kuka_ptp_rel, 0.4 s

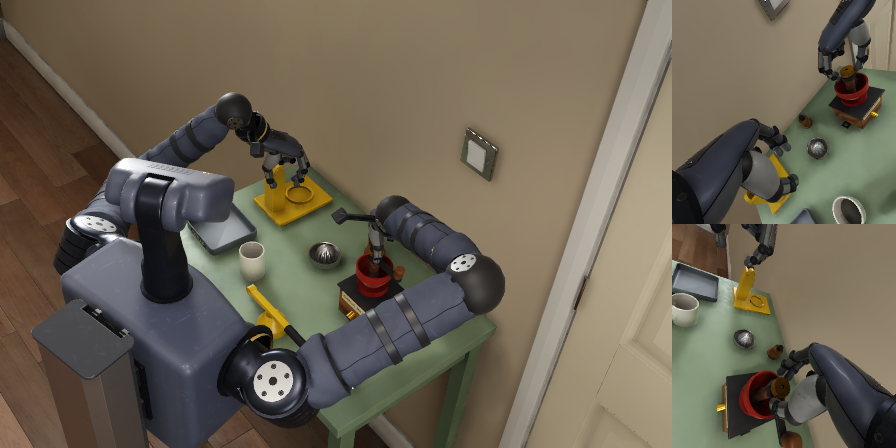R joints 119 31 -125 104 87 -35 39, 559 -60 202, 0 0 -100, 79 61 0, 35, tips 15 22 124, 23 72 126, 6 71 125, -10 41 66, -21 40 59. L joints 57 38 -30 109 62 -97 14, 549 187 256, 0 0 -100, -85 52 0, 35, tips 15 -22 124, 24 -72 125, 6 -72 125, -10 -40 66, -21 -39 59. Torso joints 677. Base. Camera -521 -722 1449, 59 42 -68, 62 -78 5

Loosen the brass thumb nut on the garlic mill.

R: PTP_REL {A1 -4.46, A2 -6.00, A3 8.20, A4 1.82, A5 -15.33, A6 -28.52, A7 46.31}
R: GRIP(34.7)
R: SET_ring({ring_x 0.0, ring_y -1.0, ring_z 0.4})
R: SET_little({little_x -0.3, little_y -1.1, little_z 1.0})
L: PTP_REL {A1 -0.18, A2 0.20, A3 0.18, A4 0.10, A5 0.13, A6 0.10, A7 -0.10}
L: GRIP(34.4)
